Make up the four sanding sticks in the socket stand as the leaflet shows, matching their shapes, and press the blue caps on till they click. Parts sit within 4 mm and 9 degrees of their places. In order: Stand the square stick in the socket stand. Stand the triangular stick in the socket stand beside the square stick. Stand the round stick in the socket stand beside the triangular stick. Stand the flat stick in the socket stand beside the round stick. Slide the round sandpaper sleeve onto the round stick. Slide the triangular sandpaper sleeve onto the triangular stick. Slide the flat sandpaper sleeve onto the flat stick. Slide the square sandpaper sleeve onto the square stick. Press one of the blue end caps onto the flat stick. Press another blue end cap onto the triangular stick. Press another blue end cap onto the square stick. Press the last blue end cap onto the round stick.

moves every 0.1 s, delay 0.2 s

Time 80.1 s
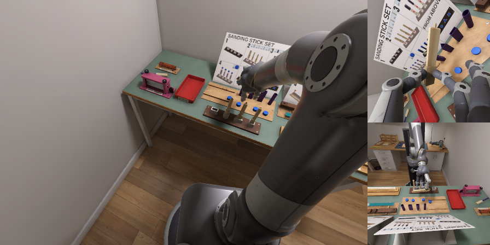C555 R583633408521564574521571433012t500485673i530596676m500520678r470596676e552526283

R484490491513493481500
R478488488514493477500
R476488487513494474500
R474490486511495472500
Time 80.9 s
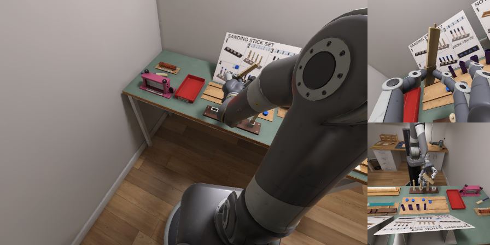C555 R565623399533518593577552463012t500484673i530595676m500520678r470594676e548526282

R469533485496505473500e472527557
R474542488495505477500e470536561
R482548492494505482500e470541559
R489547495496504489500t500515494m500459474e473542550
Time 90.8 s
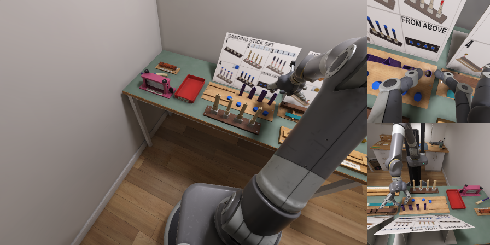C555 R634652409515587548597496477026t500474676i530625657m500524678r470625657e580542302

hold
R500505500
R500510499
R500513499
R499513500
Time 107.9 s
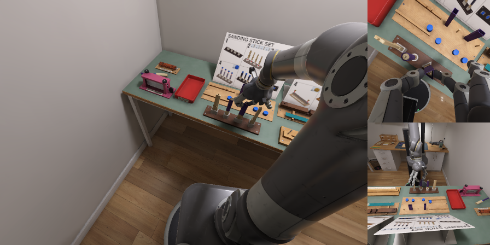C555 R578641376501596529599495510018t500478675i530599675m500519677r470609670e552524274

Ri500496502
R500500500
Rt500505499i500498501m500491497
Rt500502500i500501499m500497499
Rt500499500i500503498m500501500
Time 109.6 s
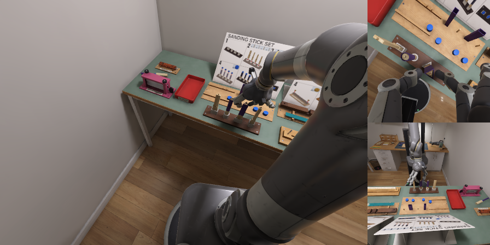C555 R578640376502596529599495510030t500472676i530623659m500526678r470619662e551524273

R511485509502504500500
R519493517502506500500r500503497
R527500525503509500500r500503497
R533505531505512499500
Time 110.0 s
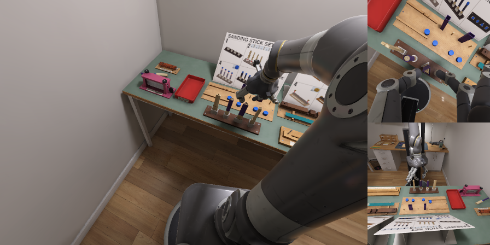C555 R580632377503595531600495506035t500470676i530625657m500528678r470618663e551524272

R536509534506514499500r500505496
R536511536507515499500e517510529
R537513536507515498500e516512529
R537515535507515498500r500505496
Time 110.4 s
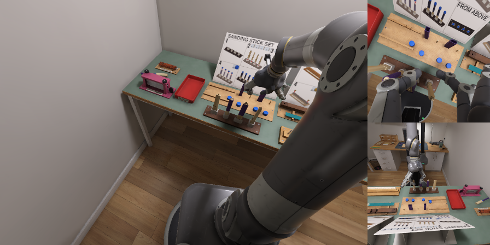C555 R594634390509593535599495489035t500470676i530625657m500528678r470616664e556527283

R534517534507515498500r500505496
R533519533507514498500
R528520528506510499500
R522521521504507499500
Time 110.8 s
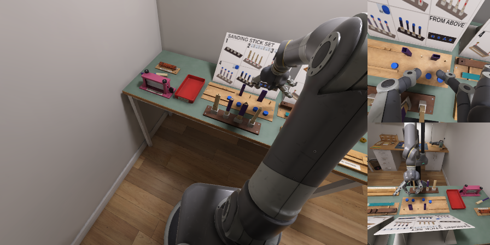C555 R610640405519589540594495466035t500470676i530625657m500528678r470623659e562533297

R512519511r500502498
R504515504
R501508500501501499500
Rr500503497
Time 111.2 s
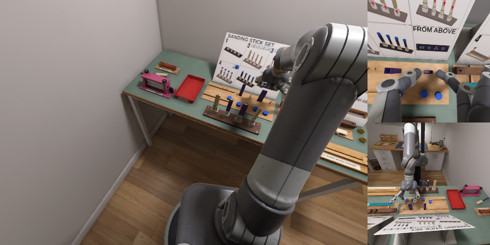C555 R620649415525587542590496456035t500470676i530625657m500528678r470623659e566540308

hold
hold
R500500500
hold
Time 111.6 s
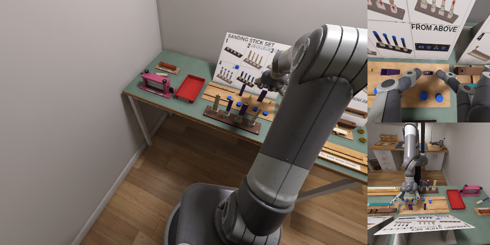C555 R620651415526587543589496455035t500470676i530625657m500528678r470623659e566541309

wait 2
R500505500
R500511501
R500513501
R500513500
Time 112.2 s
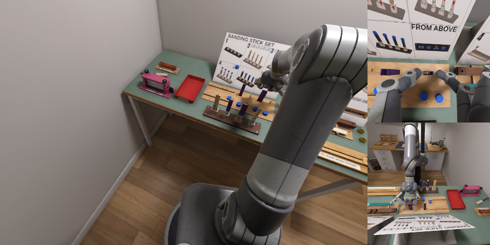C555 R620652415526587543589496455035t500470676i530625657m500528678r470623659e566541309

R499512500
R499510500
R500505500
hold
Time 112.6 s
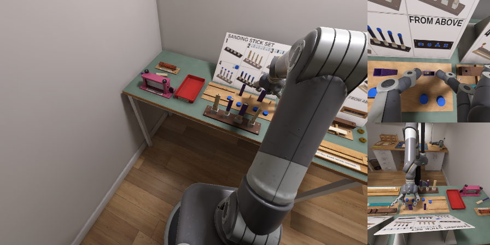C555 R620658415526587543589496455035t500470676i530625657m500528678r470623659e566543312

hold
Rt500509500m500492500r500502498
Rt500511500m500489500
Rt500502500m500499500
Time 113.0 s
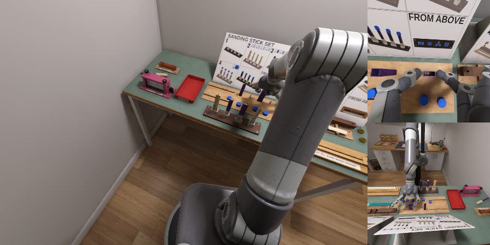C555 R620659415526587543589496455035t500470676i530625657m500528678r470622659e567543312

Rt500503498i500498501m500495498r500501499
Rt500505497i500494505m500490496r500498502
Rt500507497i500493506m500488496r500493505
Rt500507498i500492506r500492506
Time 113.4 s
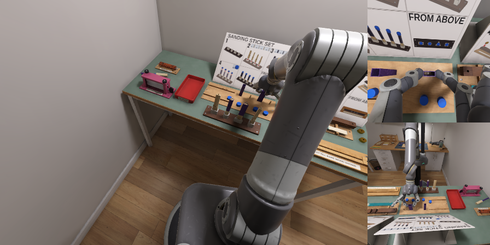C555 R620659415526587543589496455025t500475676i530623659m500524678r470621660e567543312

Ri500492506r500492506
R500496500i500492506r500497502
R500489500i500492505r500499500
R500479500i500492505
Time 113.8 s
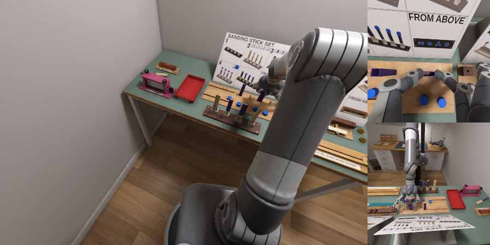C555 R620659415526587543589496455023t500476675i530613666m500523677r470608670e567543312

R499471500i500492505
R494469498500499500500i500492505r500504497
R485470496
R474472493
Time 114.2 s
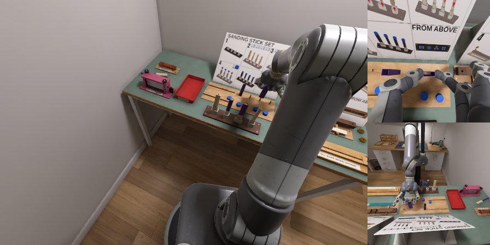C555 R620649415526587543589496455023t500476675i530604672m500523677r470603674e565541309

R464472490
R459473488e480484475
R456475488
R455476488
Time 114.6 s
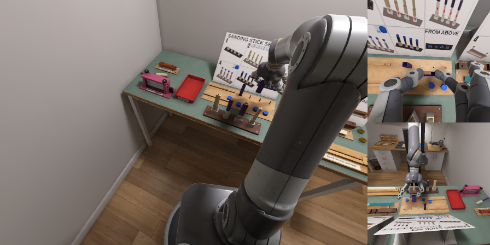C555 R607636412525586544589496455023t500476675i530599675m500523677r470602674e558534300

R453477488
R453478487
R454479487
R454479488
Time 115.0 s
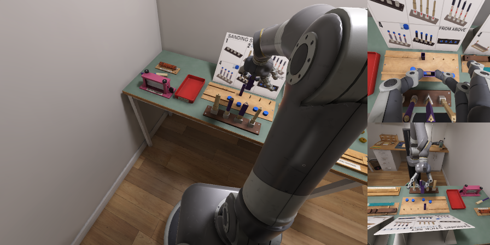C555 R587626406525586544589496455023t500476675i530599675m500523677r470602674e549528289

R453480488
R453482488
R455485488
R462490489
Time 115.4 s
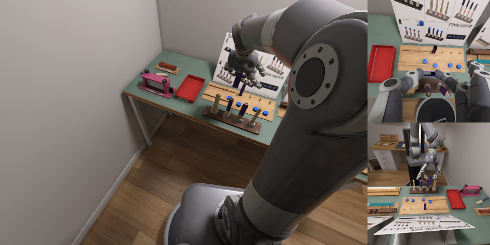C555 R563616400525586544589496455023t500476675i530599675m500523677r470602674e544524276

R470497492
R481504495
R490510498
R497509499
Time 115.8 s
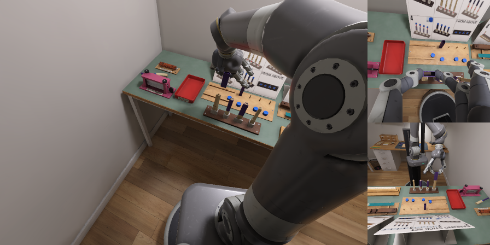C555 R550613396526586543589496455023t500476675i530599675m500523677r470602674e542524273

R499505500
R500501500500500501500
hold
hold
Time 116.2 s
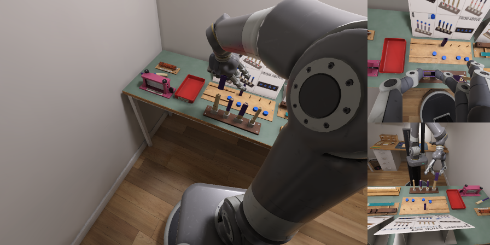C555 R548616396525587543589496455023t500476675i530599675m500523677r470602674e542524273

hold
R497502495500501500500
R494504490
R494506488499501500500
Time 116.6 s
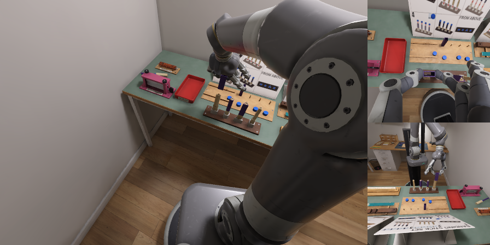C555 R549616396525587543589497455023t500476675i530599675m500523677r470602674e542524273

R495508490499501500500
R497508495
R498507498
R500507499
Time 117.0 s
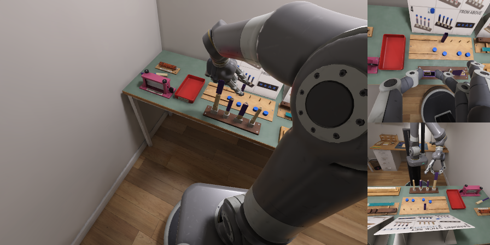C555 R546619391526587542589496454023t500476675i530599675m500523677r470602674e542523271

R500508500
R501509500
R500512500
R500518500
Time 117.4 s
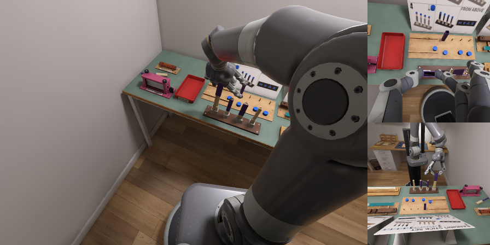C555 R546623391526587542589496454023t500476675i530599675m500523677r470602674e542524272

R500524500
R500526500
R500526500
R500523500
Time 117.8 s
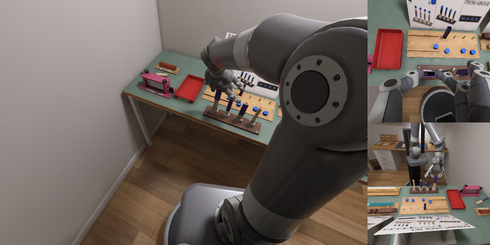C555 R546632391526587542589496454023t500476675i530599675m500523677r470602674e541524275

R500520500
R500514499
R500508500
R500504500
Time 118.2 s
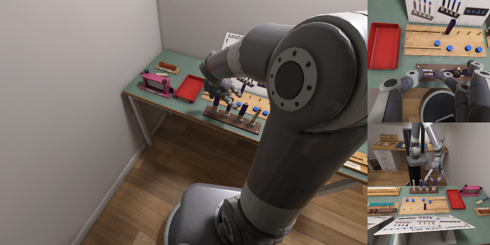C555 R546642391526587542589496454023t500476675i530599675m500523677r470602674e540526281

hold
hold
Rt500505499m500492498r500505497
Rt500502499m500497499r500502499
Rt500499500m500501500r500501500
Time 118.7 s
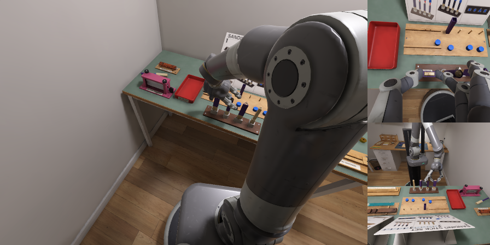C555 R546643391526587542589496454023t500476675i530599675m500523677r470602674e539526282

Rt500498500m500502500
Rt500497500m500503500
Rt500497500m500503500r500498501
Rt500497500i500505497r500503499
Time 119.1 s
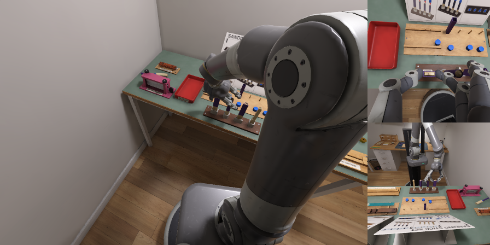C555 R546643391526587542589496454026t500475676i530599675m500524678r470602674e539526282

Rt500497500i500514491r500513491
R500499500i500515491m500501500r500512492
R499494499t500498500i500515490m500501500r500515489
R499487498t500504500i500514489m500497500r500515487
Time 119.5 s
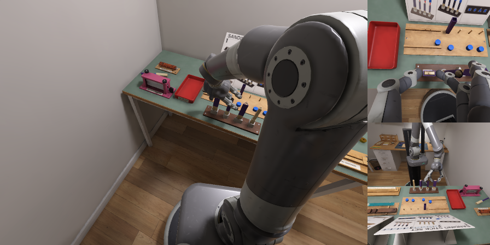C555 R546643391526587542589496454033t500471676i530607670m500527678r470608670e539526282

R499481497m500496500
R501479499
R507483505m500497499r500505495
R515490511m500499500r500506495
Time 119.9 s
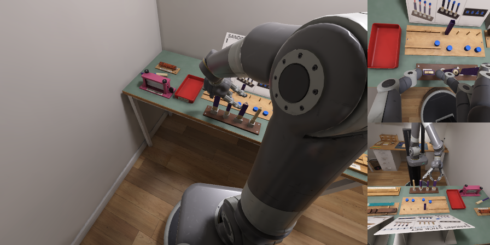C555 R545638390526587542589496454029t500473676i530621660m500526678r470619662e540525279

R524497518t500502499i500502498m500497499r500505495
R530501524t500505498i500499501m500493498r500502498
R535505528t500501500i500502498m500500501r500503497
R537507530t500502500i500501499m500497500r500499501
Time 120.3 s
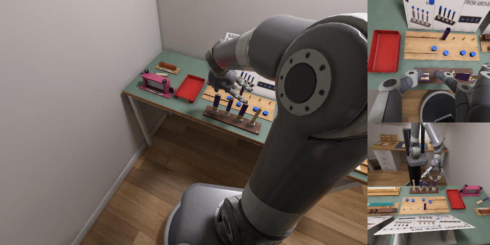C555 R552633395526587542589496454025t500475675i530622659m500523677r470622660e541525280

R538509530t500498502i500504497m500504502r500502498
R538510530501499499500t500498501i500504496
R537511529i500503497m500503501r500502498
R536513529
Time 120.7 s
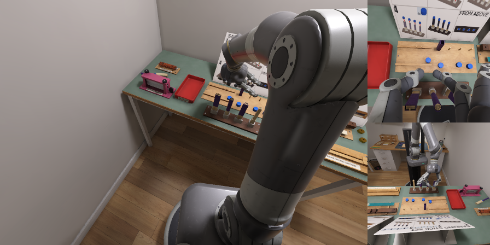C555 R568636408525587542589496454020t500477675i530622660m500520677r470623659e544529292

R535515529
R533516527e520517526
R526517521
R519518515
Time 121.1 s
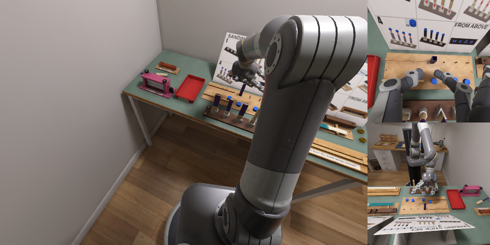C555 R584642421526587542589496454025t500475676i530624657m500523678r470624657e550536306

R509517508502499500500
R503513503
R501507500
R500502500500500500500
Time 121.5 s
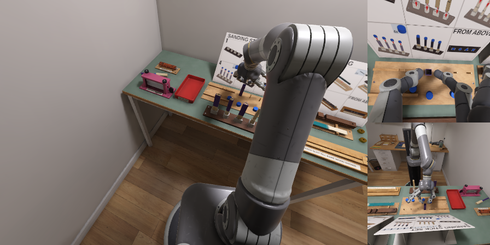C555 R593650428525587543589496455025t500475676i530624657m500523678r470624657e556542314

hold
hold
hold
hold
R500505500
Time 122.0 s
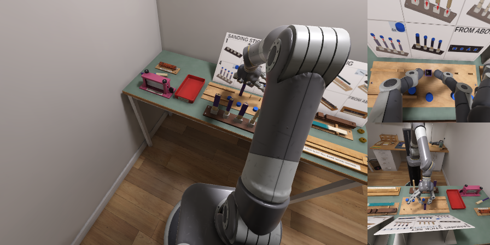C555 R593652428525587543589496455025t500475676i530624657m500523678r470624657e556543314

R500510500
R500513500
R500513500
R500512500
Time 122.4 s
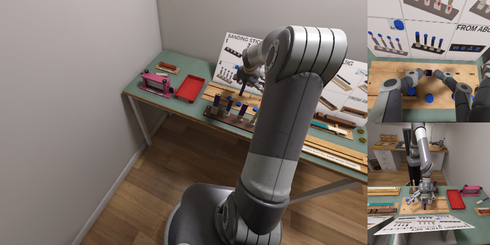C555 R593654428525587543589496455025t500475676i530624657m500523678r470624657e556543315

R500509500
R500505500
hold
hold
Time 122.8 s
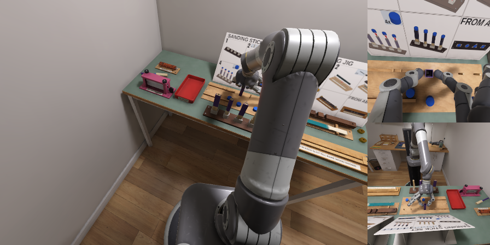C555 R593659428525587543589496455025t500475676i530624657m500523678r470624657e556545317

Rt500504500m500495500
Rt500505500
Rt500505500m500495500
Rt500505500m500494500
Rt500501500m500499500
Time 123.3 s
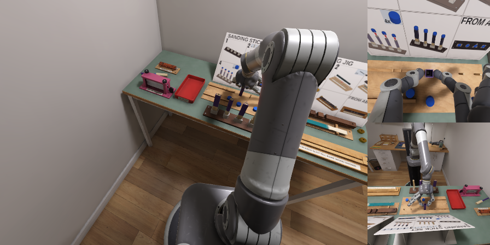C555 R593659428525587543589496455019t500477676i530624657m500520678r470624657e556545318

Rt500503499i500499501m500495498r500499501
Rt500505498i500493506m500490496r500495505
Rt500507497m500488495r500493506
Ri500492506r500493506
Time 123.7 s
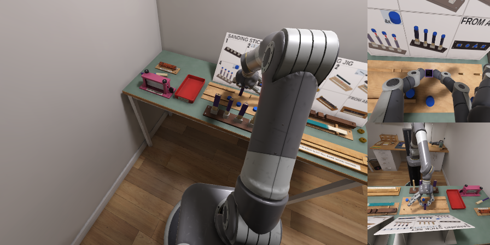C555 R593659428525587543589496455015t500479676i530624657m500518679r470624657e556545318

Rt500508497i500492506m500488495r500492506
R500499499i500492506m500488496r500492506
R500493499i500492505r500492506
R500485500i500492505r500492505
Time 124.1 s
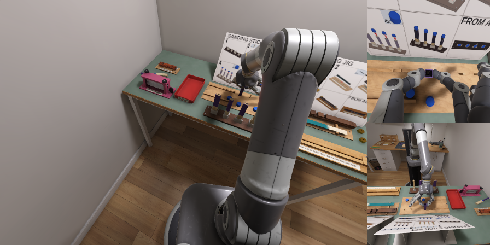C555 R593659428525587543589496455013t500480676i530615664m500517678r470617664e556545318

R500476500i500492505r500492505
R500471498i500492505
R501469492i500492504r500494503
R502468485
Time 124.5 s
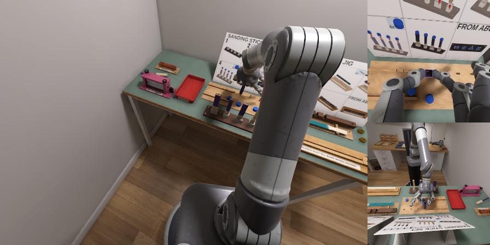C555 R593653428525587543589496455013t500480676i530605671m500517678r470606671e556543315

R503468474i500496502r500496502
R503469465i500496501r500495502
R502469461
R503470459
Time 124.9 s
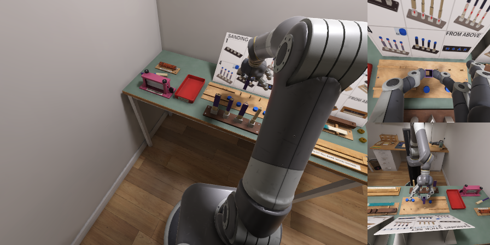C555 R594639421525586543589496455013t500480676i530598675m500517678r470600674e555536304

R503472458r500498501
R503473458
R503474457
R503476457
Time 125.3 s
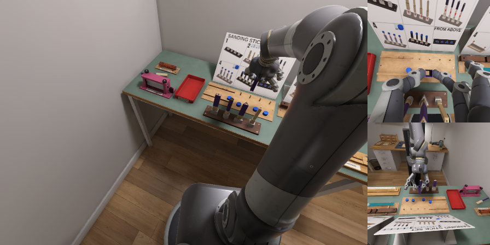C555 R595624401525586544589497455013t500480676i530594676m500517678r470596676e551526281

R503479460
R503484464
R503493471
R502500479
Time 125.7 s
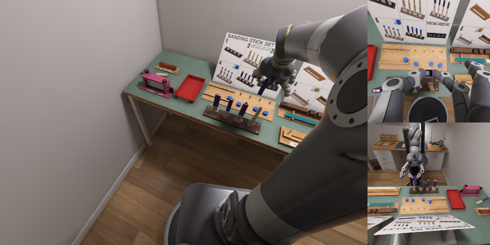C555 R596615385525586544589497455013t500480676i530594676m500517678r470595676e548523266

R501507489
R501510496
R500508499
hold
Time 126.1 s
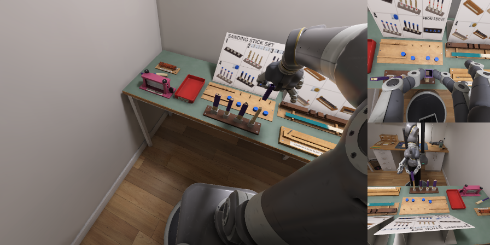C555 R596614375525586544589497455013t500480676i530594676m500517678r470595676e546522258

hold
hold
hold
R498501494
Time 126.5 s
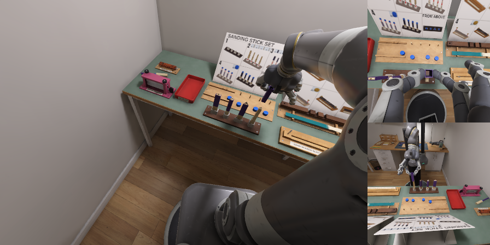C555 R596616375525587543589496455013t500480676i530594676m500517678r470595676e546522258

R495503488
R493505485
R493506486
R495508490499501500500
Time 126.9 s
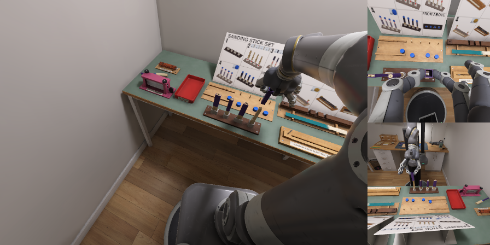C555 R595617371525587543589496455013t500480676i530594676m500517678r470595676e545522256

R498508496
R500508500
R501508500
R500509499
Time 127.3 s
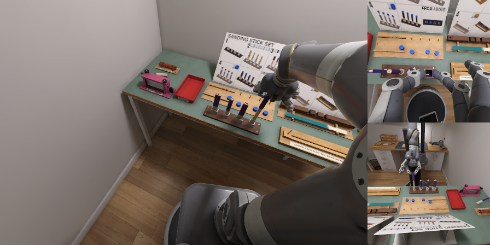C555 R593620368526587543589496455013t500480676i530594676m500517678r470595676e544522253

R500511499
R500517500
R500523500
R500527500
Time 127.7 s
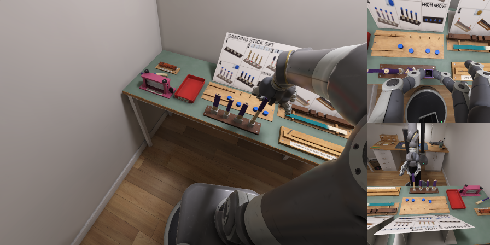C555 R593625368526587542589496454013t500480676i530594676m500517678r470595676e544522255

R500527500
R500525500
R500521500
R499515499
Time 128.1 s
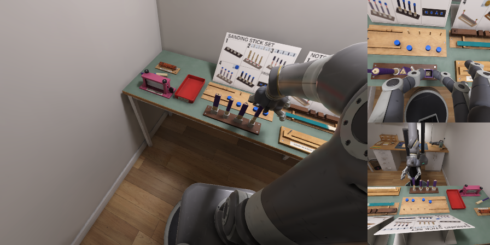C555 R593637368526587542589496454013t500480676i530594676m500517678r470595676e546522260

R499509500
R500504500
hold
hold
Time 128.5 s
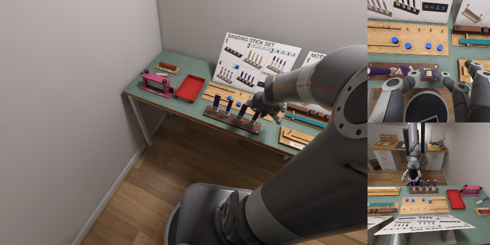C555 R593643368526587542589496454013t500480676i530594676m500517678r470595676e548523265

hold
Rt500506498m500491497
Rt500502499m500497499
Rt500499500m500501500
Rt500498500m500502500
Rt500497500m500503500
Rt500496500m500504500
Rt500495500i500513493m500504500r500514492
